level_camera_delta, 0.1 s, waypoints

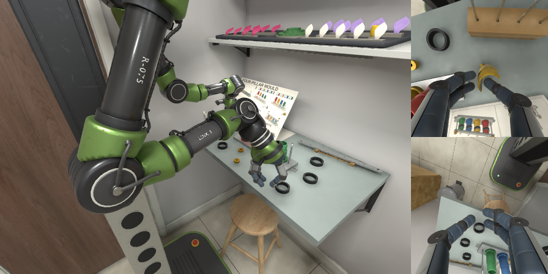R 157 447 451, 10 99 3, -86 7 51, 13, tips 0 -16 146, 12 14 147, -12 14 147. L 90 535 1053, -11 99 -11, -25 8 97, 14, tips 0 16 146, 12 -15 146, -12 -15 146. Base. Camera 1484, -4 52 85, 100 8 0

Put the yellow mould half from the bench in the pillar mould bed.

R500500500500500500499t500500500i500499499m500500500 L500500500499500500490t500495500i500505500m500504500 B500500500
